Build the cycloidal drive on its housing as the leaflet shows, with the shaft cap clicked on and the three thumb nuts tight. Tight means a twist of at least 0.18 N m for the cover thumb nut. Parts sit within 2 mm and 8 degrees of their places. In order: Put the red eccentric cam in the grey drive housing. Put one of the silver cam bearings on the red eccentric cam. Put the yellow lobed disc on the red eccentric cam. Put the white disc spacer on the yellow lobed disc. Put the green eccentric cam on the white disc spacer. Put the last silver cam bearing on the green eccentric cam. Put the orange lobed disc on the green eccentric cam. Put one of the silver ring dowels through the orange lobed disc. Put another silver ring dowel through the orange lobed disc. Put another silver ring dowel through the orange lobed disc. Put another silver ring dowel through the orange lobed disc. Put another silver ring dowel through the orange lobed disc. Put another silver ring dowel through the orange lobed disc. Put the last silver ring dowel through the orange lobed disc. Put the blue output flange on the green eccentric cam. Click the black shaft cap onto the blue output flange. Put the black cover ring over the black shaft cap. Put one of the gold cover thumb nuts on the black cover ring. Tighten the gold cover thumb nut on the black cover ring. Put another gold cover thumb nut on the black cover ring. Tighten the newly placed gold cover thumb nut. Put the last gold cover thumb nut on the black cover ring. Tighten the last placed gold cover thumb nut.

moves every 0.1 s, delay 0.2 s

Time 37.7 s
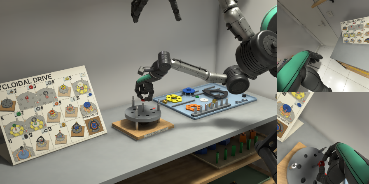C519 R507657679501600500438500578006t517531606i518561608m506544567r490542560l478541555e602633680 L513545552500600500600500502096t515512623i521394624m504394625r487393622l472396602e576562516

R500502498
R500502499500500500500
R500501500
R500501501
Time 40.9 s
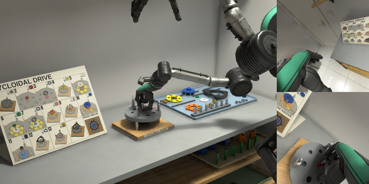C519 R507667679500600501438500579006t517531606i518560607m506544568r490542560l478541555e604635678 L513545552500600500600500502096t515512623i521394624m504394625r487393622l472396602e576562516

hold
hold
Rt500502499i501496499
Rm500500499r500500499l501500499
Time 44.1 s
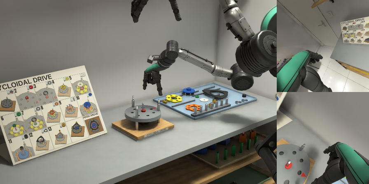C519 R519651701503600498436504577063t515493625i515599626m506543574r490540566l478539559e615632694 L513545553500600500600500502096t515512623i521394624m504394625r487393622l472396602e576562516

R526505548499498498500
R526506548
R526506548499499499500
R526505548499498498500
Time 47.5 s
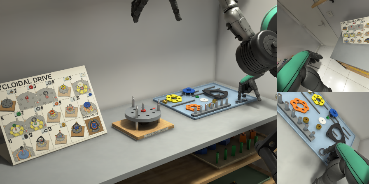C519 R635677740516598487427521565064t515492624i515599626m506543574r490540566l478539559e693624663 L513545552500600500600500502096t515512623i521394624m504394625r487393622l472396602e576562516

R499504500
R499505500
R500505500
R500505500
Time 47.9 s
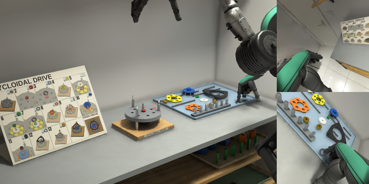C519 R634678740516598487427521565064t515492624i515599626m506543574r490540566l478539559e692625664 L513545552500600500600500502096t515512623i521394624m504394625r487393622l472396602e576562516

R500505500
R500503500
R501502500
R501502500
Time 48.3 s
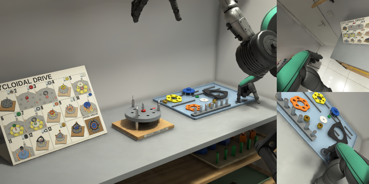C519 R634681740516598487427521565064t515492624i515599626m506543574r490540566l478539559e691625663 L513545552500600500600500502096t515512623i521394624m504394625r487393622l472396602e576562516

R500502500i500502499
R500500500
Ri500503499
hold
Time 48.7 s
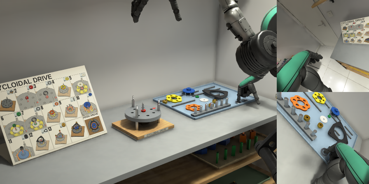C519 R634681740515598487427520565063t515492624i515599626m506543574r490540566l478539559e691625663 L513545552500600500600500502096t515512623i521394624m504394625r487393622l472396602e576562516

Ri500505498
hold
Ri500505498
R498500501
R494500502
R492501503i500506498
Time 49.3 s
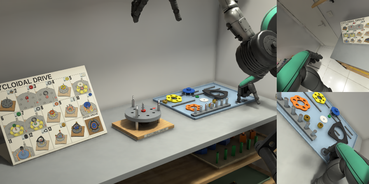C519 R634681740516598487427520565064t515492624i515599626m506543574r490540566l478539559e691625663 L513545552500600500600500502096t515512623i521394624m504394625r487393622l472396602e576562516

R491501503i500506497
R490501503i500506497
R490502503i500506497
R490502504i501507497
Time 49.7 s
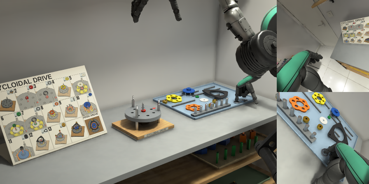C519 R631681741516598487427520565064t515492624i515600625m506543574r490540566l478539559e690627666 L513545552500600500600500502096t515512623i521394624m504394625r487393622l472396602e576562516

R491502504i501508497
R493502503i501509496
R496501501i501509496
Ri501509496
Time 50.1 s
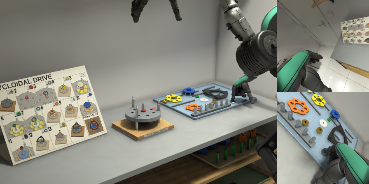C519 R627681743515598487427520565065t515492624i515601625m506543574r490540566l478539559e688628668 L513545552500600500600500502096t515512623i521394624m504394625r487393622l472396602e576562516

Ri501508496
Ri501507496
Ri501507496
hold
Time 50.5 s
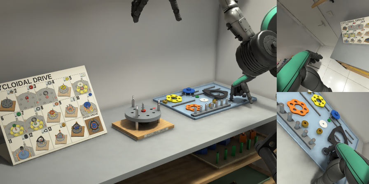C519 R626681743515598487427520565066t515493624i515605624m506543574r490540566l478539559e688628669 L513545552500600500600500502096t515512623i521394624m504394625r487393622l472396602e576562516

Ri501506497
Ri501506497
Rt500501500
R497499503t500506500i500495501
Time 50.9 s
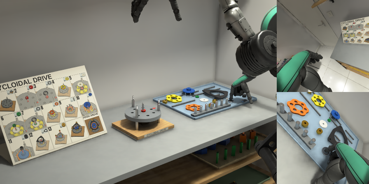C519 R626681743515598487427520565067t515493624i515606624m506543574r490540566l478539559e688628669 L513545552500600500600500502096t515512623i521394624m504394625r487393622l472396602e576562516

R493496507t500511500i500489502
R490496510500497502500t500511497i500488501
R490498511501492504500t500510492i500492499
R491499510502488505500t500511485
R492499508503485506500t501510485i500494491
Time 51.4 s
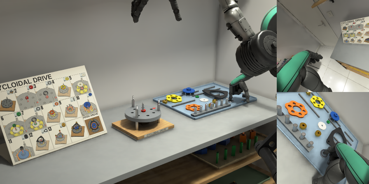C519 R623680746514598487424519562048t515504624i515592627m506543574r490540566l478539559e686628673 L513545552500600500600500502096t515512623i521394624m504394625r487393622l472396602e576562516

R494501507503484506500t500508490i500489484
R495502507503485506500t501505495i501489484
R495502506504485506500t500503498i501492490
R495503505504484506500i500497496
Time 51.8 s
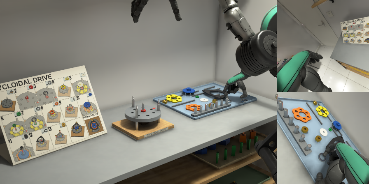C519 R620681750508599494411510545031t516516608i515581614m506543574r490540566l478539559e686627677 L513545552500600500600500502096t515512623i521394624m504394625r487393622l472396602e576562516

R496506504503487505500t500502499i500501500
R497509504502491503500t500500499i500499500
R498508502502495502500
R499503501i500498499
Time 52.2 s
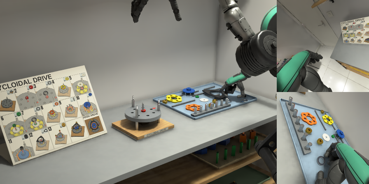C519 R617683752501600499403501526026t516519606i516577608m506543574r490540566l478539559e685627680 L513545552500600500600500502096t515512623i521394624m504394625r487393622l472396602e576562516

hold
Rt500500501
hold
hold
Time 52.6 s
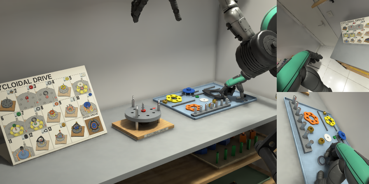C519 R617684753500600501403499523026t516518606i516575607m506543574r490540566l478539559e685627680 L513545552500600500600500502096t515512623i521394624m504394625r487393622l472396602e576562516

R498497501500497500500
R496495501500492500500
R495496502500487499500
R495499502500484499500
R495502502500485500500
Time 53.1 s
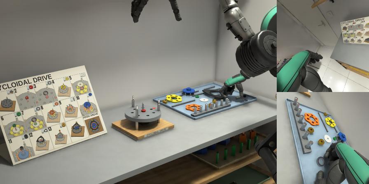C519 R616683753500600501401500516026t516518607i516575607m506543574r490540566l478539559e684626683 L513545552500600500600500502096t515512623i521394624m504394625r487393622l472396602e576562516

R494504502499489500500
R495503501499494500500
R498501501500498500500
hold
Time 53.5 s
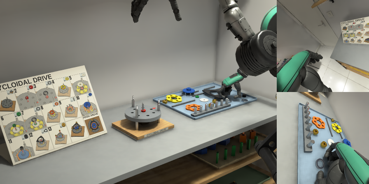C519 R614684754500600500400500496026t516518607i516575607m506543574r490540566l478539559e681625689 L513545553500600500600500502096t515512623i521394624m504394625r487393622l472396602e576562516

hold
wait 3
R500502499
R500503499
R500504500
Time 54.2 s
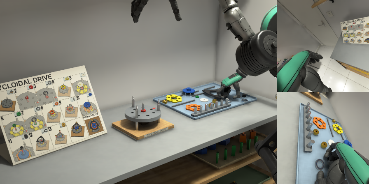C519 R613684754500600500400500496026t516518607i516575607m506543574r490540566l478539559e681625689 L513545552500600500600500502096t515512623i521394624m504394625r487393622l472396602e576562516

R500504500
R500503500
R500503500
R500503500
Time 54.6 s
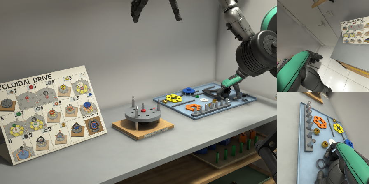C519 R613686754500600500400500496026t516518607i516575607m506543574r490540566l478539559e681626689 L513545552500600500600500502096t515512623i521394624m504394625r487393622l472396602e576562516

R500503500
R500503500
hold
R500502500
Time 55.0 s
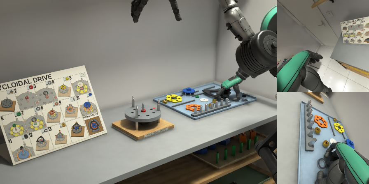C519 R613687754500600500400500496026t516518607i516575607m506543574r490540566l478539559e680626689 L513545552500600500600500502096t515512623i521394624m504394625r487393622l472396602e576562516

R500500500
hold
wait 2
Rt500500499
hold
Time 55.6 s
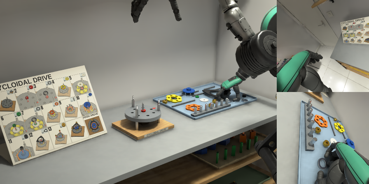C519 R613688754500600500400500496025t516519606i516575607m506543574r490540566l478539559e680626689 L513545552500600500600500502096t515512623i521394624m504394625r487393622l472396602e576562516

Rt500505500i500495501
Rt500504500
R500499500
Ri501495500
R500500500t501501500i501494500
hold
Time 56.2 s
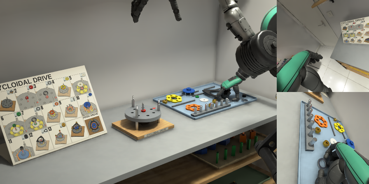C519 R613687754500600500400500496019t516523606i517570608m506543574r490540566l478539559e680626689 L513545552500600500600500502096t515512623i521394624m504394625r487393622l472396602e576562516

Rt500502500
Ri500498499
Rt500504499i501496498m500500497r500500497l501500497
hold
Rt500505499i501494498m500500497r500500497
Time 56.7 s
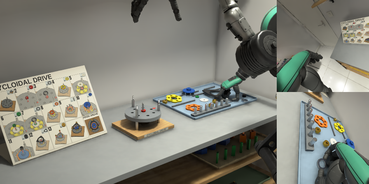C519 R613687754500600500400500496016t517524607i517566608m506543574r490540566l478539559e680626689 L513545552500600500600500502096t515512623i521394624m504394625r487393622l472396602e576562516

Rm500500497r500500497l501501497
Rm500500497
Rt500504498m500500497r500500497
Rm500500497r500501497l500500498
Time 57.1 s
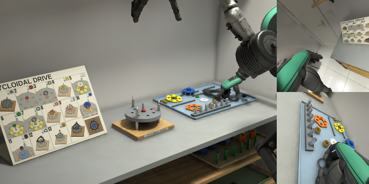C519 R613687754500600500400500496015t517525607i518566608m506543570r490540562l479540555e680626689 L513545552500600500600500502096t515512623i521394624m504394625r487393622l472396602e576562516

hold
Rm500500497r500501497l500500498
hold
hold
R499493500m500501498r500501499l500501499
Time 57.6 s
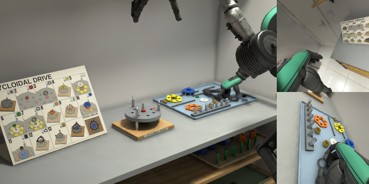C519 R613687754500600500400500496015t517525607i517566608m506543565r490541558l479540552e680626689 L513545552500600500600500502096t515512623i521394624m504394625r487393622l472396602e576562516

R497484498
R489477495
R480474490m500501499r499501499l500501499
R468473485500501500500
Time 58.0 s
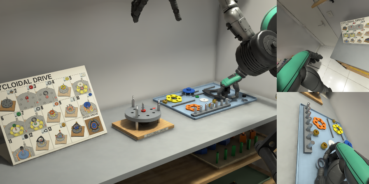C519 R611682753500600500400500496015t517526607i517566608m506544563r490542557l478541551e681625689 L513545553500600500600500502096t515512623i521394624m504394625r487393622l472396602e576562516

R459475481
R454478479
R453480478
R453480478500501501500
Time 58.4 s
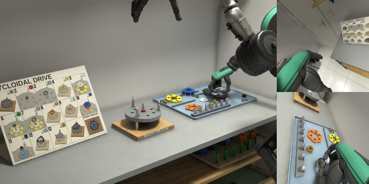C519 R595671746500600500400500497015t517526607i517566609m506545562r489542556l478542551e679625692 L513545552500600500600500502096t515512623i521394624m504394625r487393622l472396602e576562516

R453480478
R452481477
R452482477499501500500
R454483475
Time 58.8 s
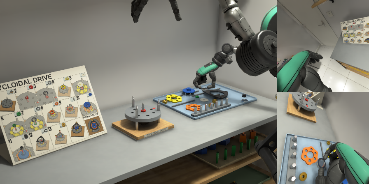C519 R575663736500600500400500498015t517526607i517566609m506545562r489542556l478542551e670626699 L513545552500600500600500502096t515512623i521394624m504394625r487393622l472396602e576562516

R455484473500501501500
R455487471
R456489468500501501500
R458492466
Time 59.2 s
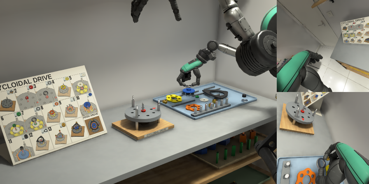C519 R555657725500600500400500499015t517526607i517567609m506545562r489542556l478542551e657626705 L513545553500600500600500502096t515512623i521394624m504394625r487393622l472396602e576562516

R459494464500501500500
R460497462
R461498460500501501500
R462499460e462507491
